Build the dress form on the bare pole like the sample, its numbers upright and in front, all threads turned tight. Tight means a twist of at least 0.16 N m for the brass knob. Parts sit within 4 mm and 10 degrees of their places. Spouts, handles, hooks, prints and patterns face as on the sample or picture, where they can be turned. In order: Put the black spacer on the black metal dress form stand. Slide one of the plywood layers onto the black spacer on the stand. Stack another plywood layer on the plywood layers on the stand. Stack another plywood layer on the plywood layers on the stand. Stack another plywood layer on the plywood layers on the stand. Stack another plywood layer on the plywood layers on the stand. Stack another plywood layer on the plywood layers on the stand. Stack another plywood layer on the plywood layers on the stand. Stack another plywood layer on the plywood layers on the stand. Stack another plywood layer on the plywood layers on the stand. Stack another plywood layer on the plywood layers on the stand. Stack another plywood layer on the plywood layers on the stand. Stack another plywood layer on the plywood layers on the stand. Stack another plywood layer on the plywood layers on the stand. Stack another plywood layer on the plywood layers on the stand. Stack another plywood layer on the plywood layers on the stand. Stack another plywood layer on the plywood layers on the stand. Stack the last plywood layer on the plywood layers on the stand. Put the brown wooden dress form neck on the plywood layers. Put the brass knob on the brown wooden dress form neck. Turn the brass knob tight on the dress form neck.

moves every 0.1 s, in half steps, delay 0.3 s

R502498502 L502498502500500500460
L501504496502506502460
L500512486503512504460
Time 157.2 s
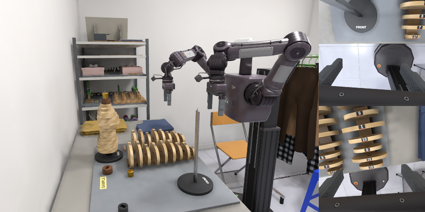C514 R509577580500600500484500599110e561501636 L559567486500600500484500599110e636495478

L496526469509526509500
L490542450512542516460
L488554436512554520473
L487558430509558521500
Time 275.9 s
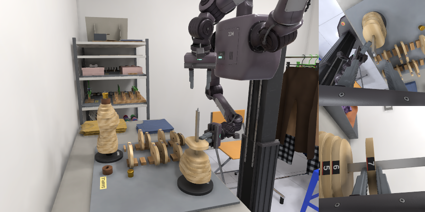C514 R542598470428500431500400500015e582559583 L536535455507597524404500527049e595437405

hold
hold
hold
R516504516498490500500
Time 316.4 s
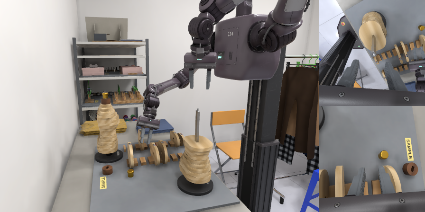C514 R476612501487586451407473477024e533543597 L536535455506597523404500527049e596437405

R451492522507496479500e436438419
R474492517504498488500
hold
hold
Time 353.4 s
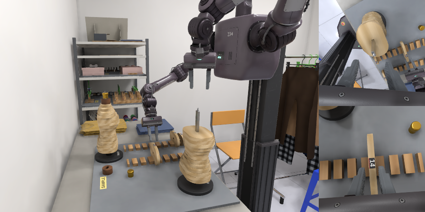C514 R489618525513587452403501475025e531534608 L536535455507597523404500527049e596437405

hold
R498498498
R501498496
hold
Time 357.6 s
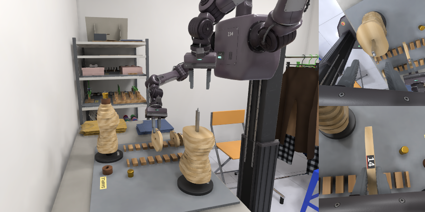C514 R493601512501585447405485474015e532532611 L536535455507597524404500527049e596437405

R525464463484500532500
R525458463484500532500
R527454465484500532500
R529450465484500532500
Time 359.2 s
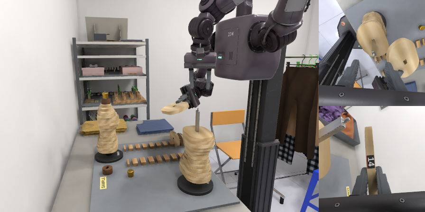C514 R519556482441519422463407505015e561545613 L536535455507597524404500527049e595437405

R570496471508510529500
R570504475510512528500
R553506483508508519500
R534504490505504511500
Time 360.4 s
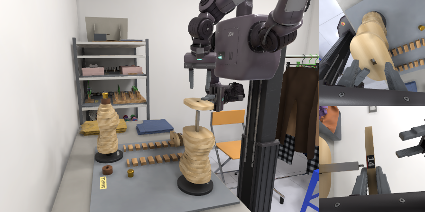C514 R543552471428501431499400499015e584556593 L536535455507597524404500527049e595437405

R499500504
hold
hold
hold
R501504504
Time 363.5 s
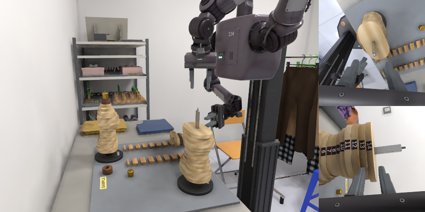C514 R550580488432510427488401497025e583549608 L536535455506597524404500527049e595437405

R477538584509500465500
R478540586511500465500
R477542586510502467500
R475542585510502467500
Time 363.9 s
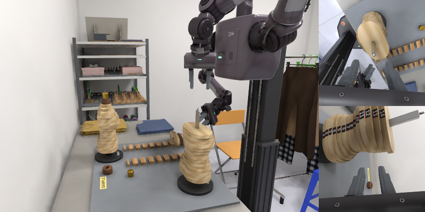C514 R545589506438533429462408490025e576537623 L536535455507597524404500527049e595437405

R472544587511500465500
R472542589511500465500
R472542589511502465500
R473540585511502465500
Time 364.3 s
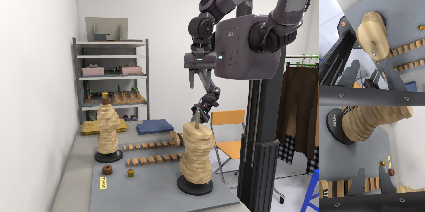C514 R539598525449553432439422484025e564521634 L536535455507597524404500527049e595437405

R475538583513502465500
R475536583513500465500
R475532579511500465500
R476528575511502465500
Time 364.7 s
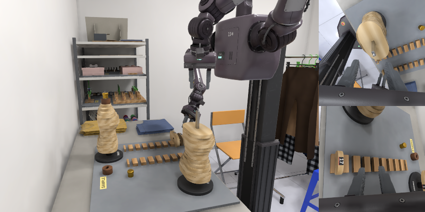C514 R533607544465570438421442479025e554503639 L536535455507597523404500527049e595437405

R476526573511500465500
R476524572511500465500
R479522568510500467500
R482518562510500469500
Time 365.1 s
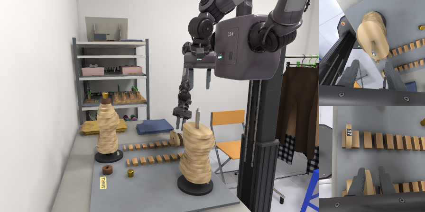C514 R526615562485582444409467476025e550494639 L536535455507597523404500527049e595437405

R486512545509500477500
R493506525506500485500
R500502512
hold
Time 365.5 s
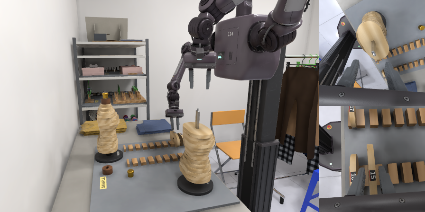C514 R521620578507587451403493475025e549496638 L536535456507597523404500527049e595437405

hold
hold
hold
hold
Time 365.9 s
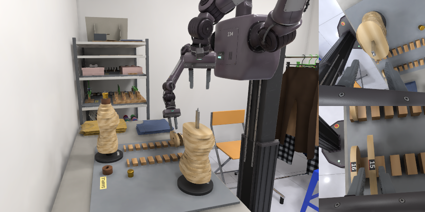C514 R520621582513587453403500475025e548498638 L536535456507597523404500527049e595437405

hold
R503498496
hold
R503498496
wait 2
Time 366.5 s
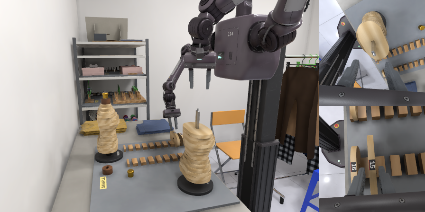C514 R520621581513587453403500475025e548498638 L536535456507597523404500527049e595437405

R502506498
R502516498
R502528498
R504538497
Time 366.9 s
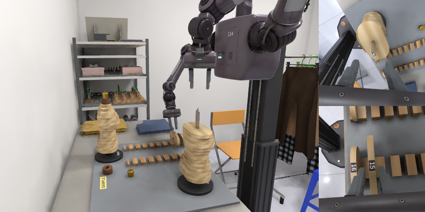C514 R520621581513587453403500475025e548498638 L536535456507597523404500527049e595437405

R504532499
R502520498
R502508498
R502502498
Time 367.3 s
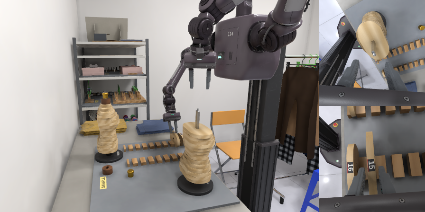C514 R520628581513587453403500475025e549504637 L536535456507597523404500527049e595437405

hold
R502498498500500500475
hold
hold
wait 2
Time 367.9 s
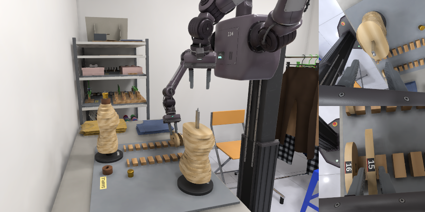C514 R520630581513587453403500475025e549507636 L536535456507597523404500527049e595437405

hold
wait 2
R502484500
R502464500
R503436494
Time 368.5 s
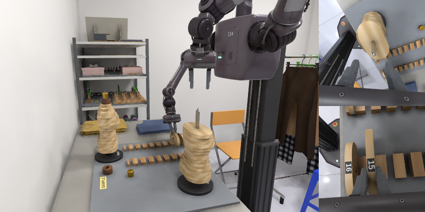C514 R520630580513587453403500475015e549507636 L536535456507597523404500527049e595437405

R504416488500500502500
R499414476497500506500
R495422461494500511500
R488438442493500519500
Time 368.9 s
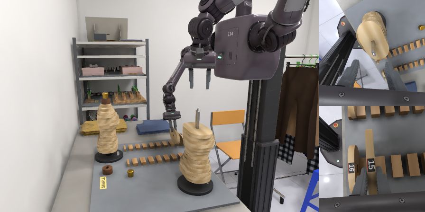C514 R520623580513587453403500475015e548500637 L536535456507597523404500527049e595437405

R481454427491500525500
R477466414488502529500
R476470406488502533500
R476470404487500535500
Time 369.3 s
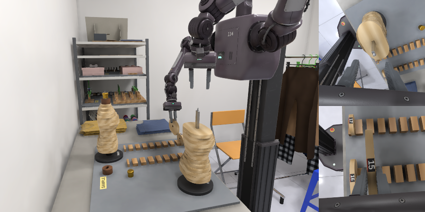C514 R518606572505587451404491475015e548485639 L536535455507597523404500527049e595437405

R478468404487500535500
R484466407485500534500
R490460410485500534500
R495454413485500534500
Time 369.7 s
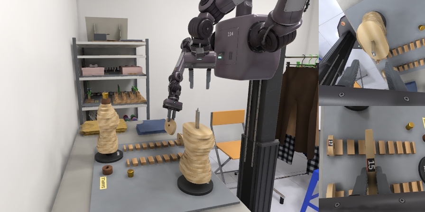C514 R512599552484581443409466477015e548489639 L536535456507597523404500527049e595437405

R499450415485500534500
R505446418486500532500e504562484
R511440421486498532500
R516434421483498534500
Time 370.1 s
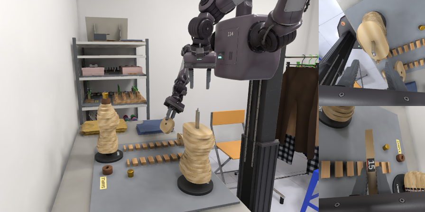C514 R509591532464568435421441482015e549501638 L536535455507597523404500527049e595437405

R522432426483498534500
R528426429483498534500
R532422430484498532500
R534422430484498532500
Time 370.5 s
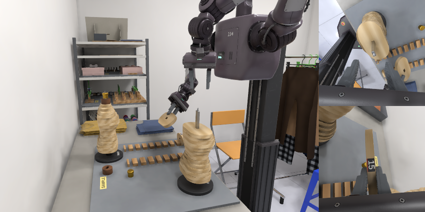C514 R510578514450549429438422489015e551515634 L536535455507597523404500527049e595437405

R535426432486498532500
R541436433488500533500
R549450434492502531500
R557470435498506528500
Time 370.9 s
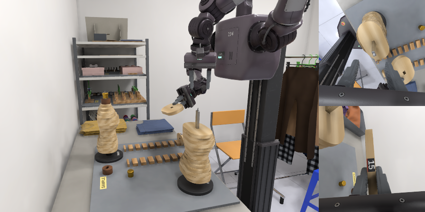C514 R516562498442527423460409499015e558531626 L536535455507597523404500527049e595437405

R561484435503508527500
R567498438505512525500
R566506444507512521500
R550508460508510515500
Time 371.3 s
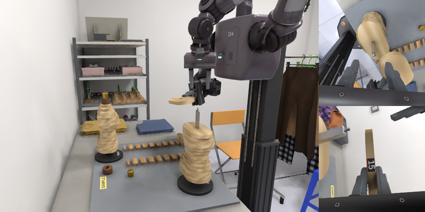C514 R526551483436508424481402505015e568548611 L536535455507597523404500527049e595437405

R531506478505506511500
R515502492
hold
R499498504500500500500
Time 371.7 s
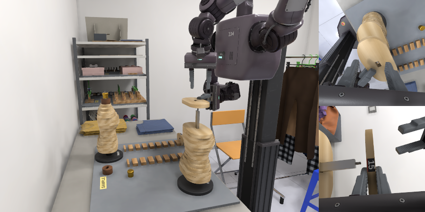C514 R539552471429502430497400500015e582556594 L536535455506597524404500527049e595437405

hold
R502500502
R504504503
R502510502
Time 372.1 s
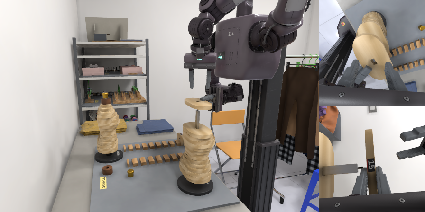C514 R541552470428501431500400500015e583557592 L536535455507597524404500527049e595437405

R502516502
R501520504
R501524504
R502530502
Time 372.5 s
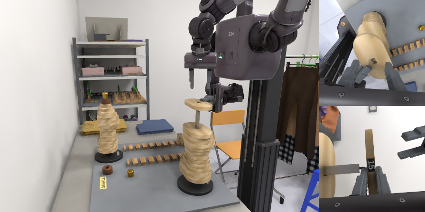C514 R541553469428501431500400500015e583557592 L536535455506597524404500527049e595437405

R504544503
R504560503e495502495
R500554500e493504493
R502540502500500500510
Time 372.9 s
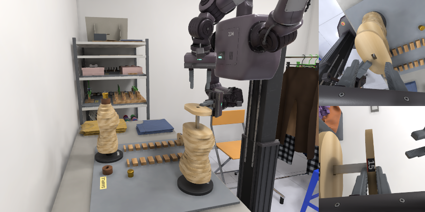C514 R541559470428500431500400500015e583557592 L536535455507597524404500527049e595437405

R502520502
R502504502
R502498502
hold
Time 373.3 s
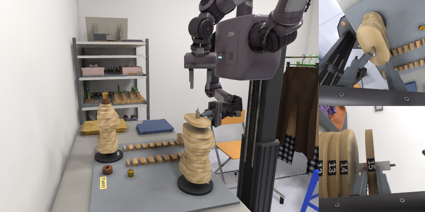C514 R541571470428500431500400500015e583557591 L536535455507597524404500527049e595437405

hold
hold
hold
hold
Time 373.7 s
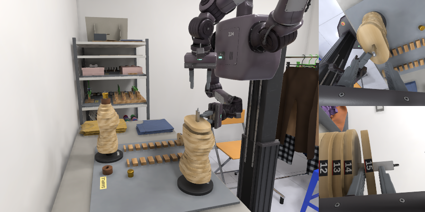C514 R541571470428501431500400500025e583557591 L536535455506597524404500527049e595437405

hold
R501498506
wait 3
R514504514500498500500
R527508528500496500500
R539508543500494498500
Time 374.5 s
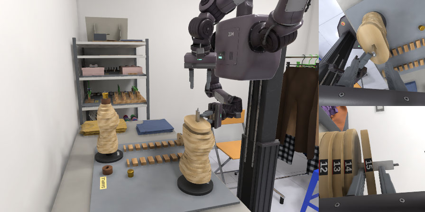C514 R541571470428501431500400499025e583557591 L536535455507597524404500527049e595437405

R541508554501494496500
R528516566502496486500
R508530576505498474500
R493538582508500469500
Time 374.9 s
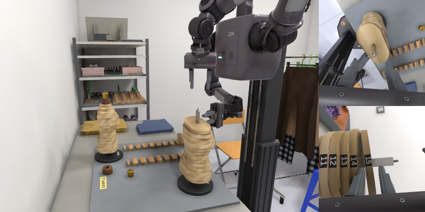C514 R546573475430502429499400499025e583555597 L536535455507597524404500527049e595437405

R489540585510500467500
R488542587511500465500
R486542587511502465500
R488542587511502465500
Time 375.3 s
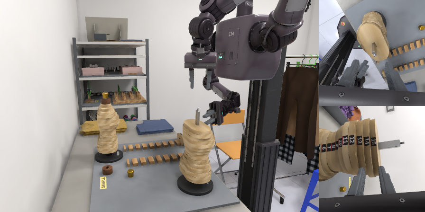C514 R549579491433516428482402495025e582547611 L536535455506597524404500527049e595437405

R486542589510500467500e444428555
R484542591510500467500
R482544590511502465500
R484546591511502465500
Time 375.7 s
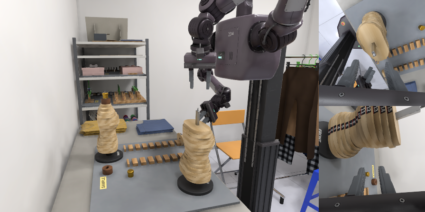C514 R546588510440539430456411488025e574533626 L536535455507597524404500527049e595437405

R484544593511500465500
R482544590511500465500
R482544590511502465500
R484542587511502465500
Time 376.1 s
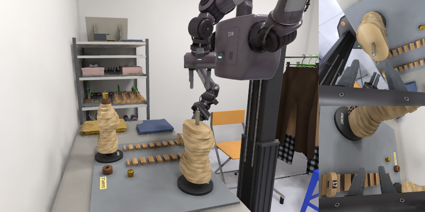C514 R542598531453559435435427482025e562515636 L536535455507597524404500527049e595437405

R485540585511502465500
R483538580511502465500
R485538579511500465500
R488536575511500465500
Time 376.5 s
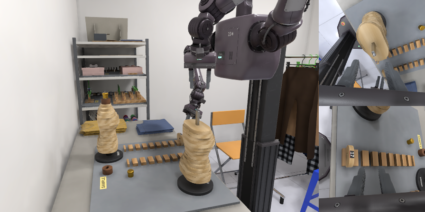C514 R538608551470574440418448477025e552498639 L536535455507597523404500527049e595437405

R488534573511502465500
R489532569510502467500
R490530561510500469500
R492522545507500477500
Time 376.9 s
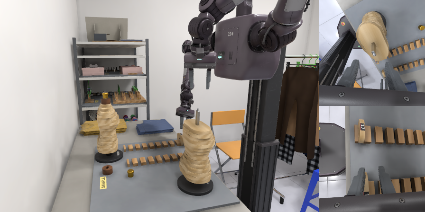C514 R534617568491584446407474475025e550491639 L536535455507597523404500527049e595437405

R496512528504500484500
R502504512
hold
hold
